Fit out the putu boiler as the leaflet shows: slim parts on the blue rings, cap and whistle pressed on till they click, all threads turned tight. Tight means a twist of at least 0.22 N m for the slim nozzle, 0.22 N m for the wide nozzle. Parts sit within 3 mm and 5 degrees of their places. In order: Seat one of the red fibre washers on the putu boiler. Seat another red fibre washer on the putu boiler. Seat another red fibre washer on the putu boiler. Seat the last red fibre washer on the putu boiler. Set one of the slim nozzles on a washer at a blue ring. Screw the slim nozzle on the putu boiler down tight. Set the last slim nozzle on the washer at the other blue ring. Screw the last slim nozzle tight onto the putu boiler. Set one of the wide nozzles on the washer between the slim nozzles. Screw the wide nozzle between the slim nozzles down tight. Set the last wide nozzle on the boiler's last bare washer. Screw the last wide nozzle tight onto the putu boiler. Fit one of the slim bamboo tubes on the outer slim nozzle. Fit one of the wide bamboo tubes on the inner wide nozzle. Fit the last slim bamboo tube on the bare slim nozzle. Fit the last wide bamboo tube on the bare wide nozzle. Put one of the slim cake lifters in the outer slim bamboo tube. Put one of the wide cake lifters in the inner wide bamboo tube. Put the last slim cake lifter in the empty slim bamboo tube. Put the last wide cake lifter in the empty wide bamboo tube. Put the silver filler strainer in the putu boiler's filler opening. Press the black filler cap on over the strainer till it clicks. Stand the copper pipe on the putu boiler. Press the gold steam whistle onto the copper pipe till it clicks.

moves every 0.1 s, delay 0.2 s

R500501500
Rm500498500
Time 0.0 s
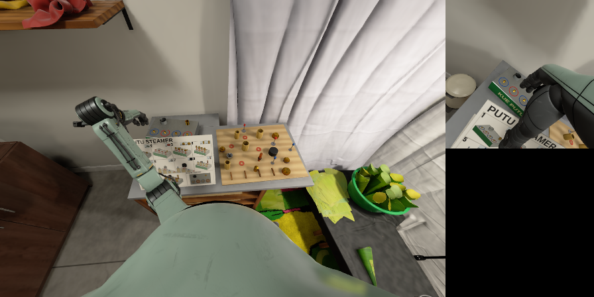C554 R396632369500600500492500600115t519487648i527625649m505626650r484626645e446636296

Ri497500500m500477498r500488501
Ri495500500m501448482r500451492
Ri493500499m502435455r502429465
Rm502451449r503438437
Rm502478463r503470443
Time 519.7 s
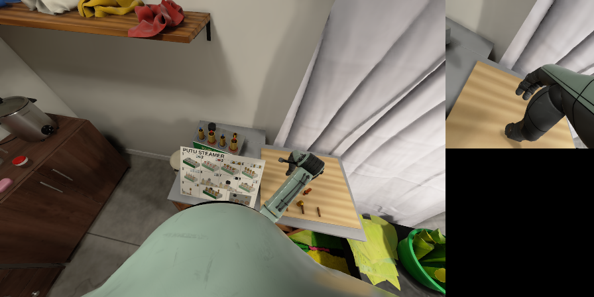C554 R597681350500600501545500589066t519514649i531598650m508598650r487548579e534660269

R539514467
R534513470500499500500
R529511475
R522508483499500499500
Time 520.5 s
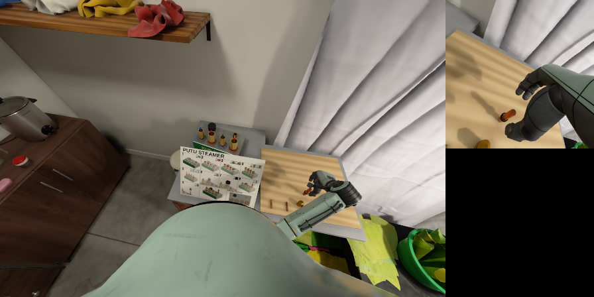C554 R620688329500600500545500590066t519514649i531598650m508598650r487548579e543658263

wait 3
R502503501
hold
R502503501
hold
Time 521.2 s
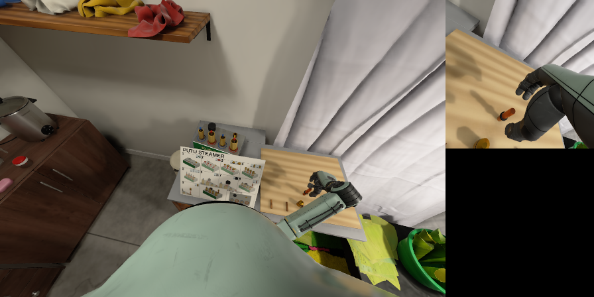C554 R620688329500600500545500589066t519514649i531598650m508598650r487548579e543658263

hold
R501510501t500501500i500499500m500499500
R501518501t500504500i500495500m500496500
R501522501t500508500i500492500m500492500
R502521501t500510500i500490500m500490500
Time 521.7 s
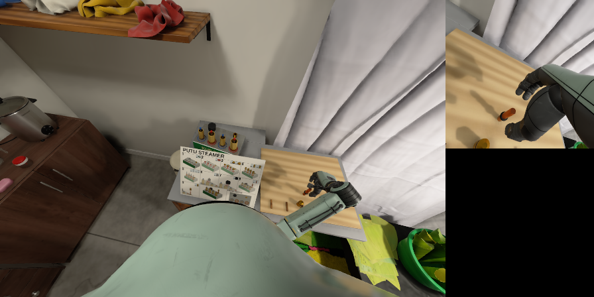C554 R620690329500600500545500589065t519514649i531598650m508598650r487548579e543658263

R502517500t500511500i500489500m500489500
R502512500t500510500i500489500m500489500
R502507501t500509500i500495500m500495500
Rt500503500i500495500m500495500
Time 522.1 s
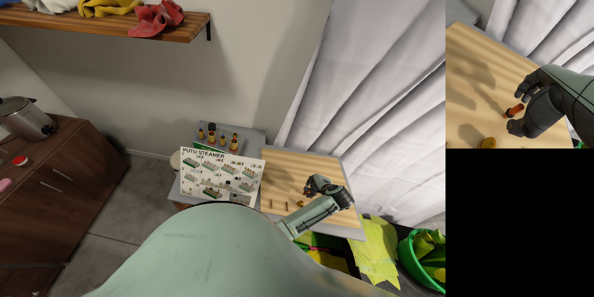C554 R620698329500600500545500589042t520525649i531586650m508586650r487548579e541659262

Rt500503500
Rt500502499
Rt500501500
Rt500503500i500496500m500496500
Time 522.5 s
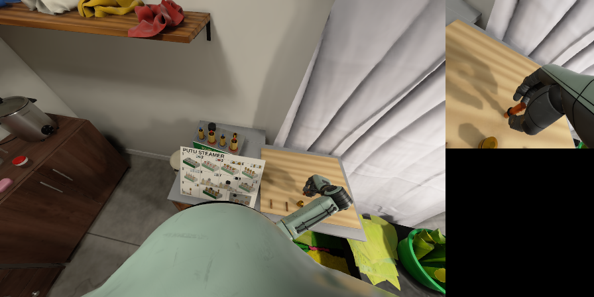C554 R620699329500600500545500589031t520531649i531580650m508580650r487548579e541659262

Rt500503500i500495500m500495500
Rt500505500i500494500m500495500
Rt500504500i500494500m500495500
Rt500504500i500494500m500495500
